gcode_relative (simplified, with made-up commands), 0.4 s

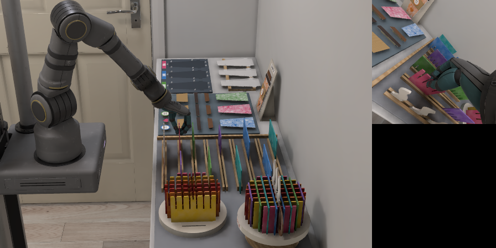R 413 122 891, 0 0 -100, 100 0 0, 0, tips 13 33 105, 18 44 105, 4 44 105. Base. Camera 390 -1490 1811, 2 87 -49, 100 -3 0

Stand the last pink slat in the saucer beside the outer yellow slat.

G91 G1 X-0.6 Y-1.6 Z31.9 A0.0 B0.3 C-0.5 S0.0
